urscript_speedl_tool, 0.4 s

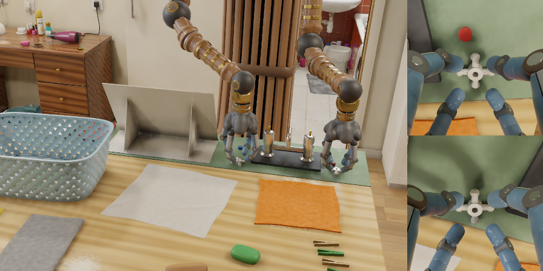R 151 859 1592, 0 100 0, 80 0 -61, 49, tips 0 -33 179, 35 0 179, 0 35 179, -35 0 179. L 504 859 1540, 0 100 0, 87 0 48, 48, tips 0 34 179, 34 0 179, 0 -34 179, -35 0 179. Base. Camera 899, 1 44 90, 100 -2 0

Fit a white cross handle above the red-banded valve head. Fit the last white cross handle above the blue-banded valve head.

speedl(in_tool([-0.001, 0.000, 0.042, 0.01, -0.01, 0.00]), a=5) # right
rq_move(210) # right
set_thumb([0.000, 0.015, 0.000]) # right
set_index([-0.012, 0.000, 0.000]) # right
set_middle([0.000, -0.012, 0.000]) # right
set_ring([0.008, 0.000, 0.000]) # right
speedl(in_tool([0.000, 0.001, 0.042, 0.00, 0.00, 0.00]), a=5) # left
rq_move(214) # left
set_thumb([0.000, -0.016, 0.000]) # left
set_index([-0.014, 0.000, 0.000]) # left
set_middle([0.000, 0.015, 0.000]) # left
set_ring([0.012, 0.000, 0.000]) # left
set_base([0.000, 0.000, 0.000])
